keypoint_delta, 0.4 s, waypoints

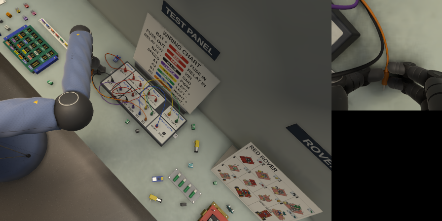R -222 1275 597, 0 100 0, -100 0 -4, 5, tips 0 -16 158, 15 11 160, -15 12 160. Base. Camera 1277, 14 94 30, 99 -15 0

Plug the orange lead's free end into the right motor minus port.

R502472496495500503505500505t500503499i500498499m500497499 B500500500
